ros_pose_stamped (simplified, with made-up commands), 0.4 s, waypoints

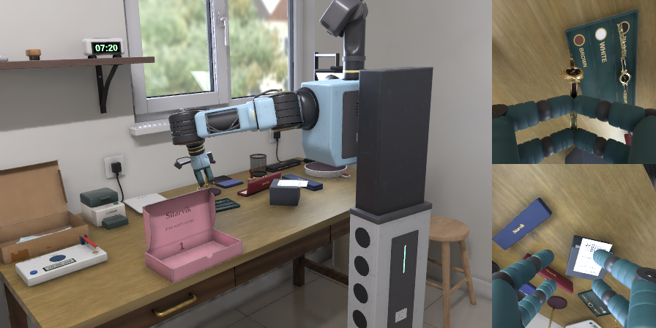R 423 -181 241, 17 14 -97, -86 50 -8, 39, tips 19 -28 131, 19 27 131, -19 28 131, -19 -28 131. L 502 278 111, -3 -22 -98, 97 -26 3, 0, tips 19 6 108, 19 -7 108, -19 -7 109, -19 7 109. Base. Camera -914 927 584, 84 -48 -25, -51 -86 -3
right_pose: {position: {x: 0.4234, y: -0.1806, z: 0.2413}, orientation: {x: -0.502, y: 0.858, z: 0.019, w: 0.111}}
right_gripper: {position: 0.0393}
right_thumb: {thumb_x: 0.0187, thumb_y: -0.0281, thumb_z: 0.1312}
right_index: {index_x: 0.0186, index_y: 0.0273, index_z: 0.1307}
right_middle: {middle_x: -0.0186, middle_y: 0.0278, middle_z: 0.1308}
right_ring: {ring_x: -0.0186, ring_y: -0.0277, ring_z: 0.1310}
left_pose: {position: {x: 0.5016, y: 0.2784, z: 0.1106}, orientation: {x: 0.789, y: 0.604, z: -0.079, w: 0.076}}
left_gripper: {position: 0.0000}
left_thumb: {thumb_x: 0.0186, thumb_y: 0.0063, thumb_z: 0.1083}
left_index: {index_x: 0.0186, index_y: -0.0069, index_z: 0.1082}
left_middle: {middle_x: -0.0186, middle_y: -0.0068, middle_z: 0.1086}
left_ring: {ring_x: -0.0186, ring_y: 0.0066, ring_z: 0.1085}
base: {forward: 0.0000, left: 0.0000, turn_left: 0.000}

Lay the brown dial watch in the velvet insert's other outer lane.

right_pose: {position: {x: 0.4237, y: -0.1809, z: 0.2411}, orientation: {x: -0.502, y: 0.858, z: 0.019, w: 0.111}}
right_gripper: {position: 0.0398}
right_thumb: {thumb_x: 0.0187, thumb_y: -0.0276, thumb_z: 0.1312}
right_index: {index_x: 0.0186, index_y: 0.0277, index_z: 0.1308}
right_middle: {middle_x: -0.0186, middle_y: 0.0282, middle_z: 0.1308}
right_ring: {ring_x: -0.0186, ring_y: -0.0275, ring_z: 0.1313}
left_pose: {position: {x: 0.5231, y: 0.2865, z: 0.1054}, orientation: {x: 0.699, y: 0.705, z: -0.086, w: 0.085}}
left_thumb: {thumb_x: 0.0186, thumb_y: 0.0032, thumb_z: 0.1062}
left_index: {index_x: 0.0186, index_y: -0.0026, index_z: 0.1055}
left_middle: {middle_x: -0.0186, middle_y: -0.0023, middle_z: 0.1058}
left_ring: {ring_x: -0.0186, ring_y: 0.0022, ring_z: 0.1058}
base: {forward: 0.0001, left: 0.0000, turn_left: 0.000}
